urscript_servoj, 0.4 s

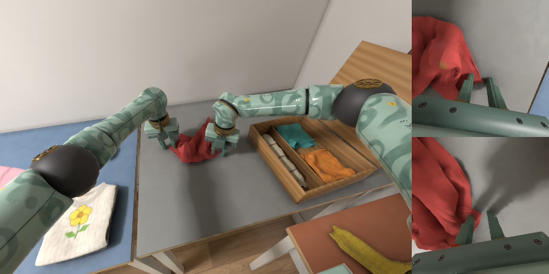R joints 96 33 -107 88 -115 79 62, 544 -165 14, 4 7 -100, -48 -88 -8, 28. L joints 83 -8 -71 28 98 -99 -124, 625 15 14, -2 -8 -100, 14 99 -8, 27. Torso joints 267. Base. Head -14 46. Camera 172 -21 503, 68 -17 -72, -25 -97 0
servoj([1.6799, 0.5785, -1.8593, 1.5372, -2.0033, 1.3706, 1.0822]) # right
rq_move(190) # right
servoj([1.4497, -0.1379, -1.2370, 0.4865, 1.7135, -1.7345, -2.1581]) # left
rq_move(192) # left
set_torso([0.267])
set_base([0.000, 0.000, 0.0000])
set_head([-0.2510, 0.7982])

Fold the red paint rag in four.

servoj([1.6648, 0.5781, -1.8473, 1.5374, -2.0123, 1.3411, 1.1005]) # right
rq_move(211) # right
servoj([1.4395, -0.1257, -1.2255, 0.5074, 1.7175, -1.7167, -2.1636]) # left
rq_move(212) # left
set_base([0.000, 0.000, 0.0002])
set_head([-0.2481, 0.7993])
